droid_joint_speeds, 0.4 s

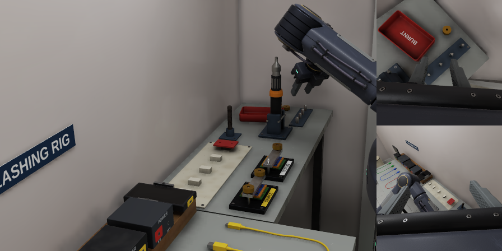R joints 40 -28 33 77 49 83 130, 326 -116 583, 59 69 -41, 76 -64 1, 110. L joints -20 62 50 95 -92 51 -115, 416 -236 101, 42 -43 -80, -72 -70 0, 40. Torso joints 424. Camera 69 1428 619, 38 -86 -35, -92 -39 -5

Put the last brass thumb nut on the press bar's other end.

[0.00, 0.00, 0.00, -0.01, 0.00, 0.00, 0.01, 0.00, -0.30, 0.47, -0.14, -0.76, -0.20, -0.14, -0.12, 0.64, -0.002]
